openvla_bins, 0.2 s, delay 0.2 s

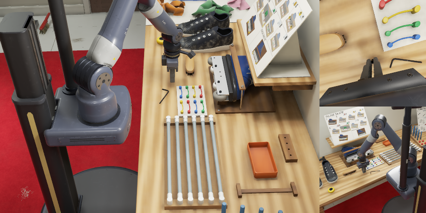R 55 -123 1921, 2 78 63, -1 63 -78, 9. Base. Camera 1144, -4 -77 -63

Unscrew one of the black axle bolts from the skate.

128 129 129 128 128 128 0 128 128 128
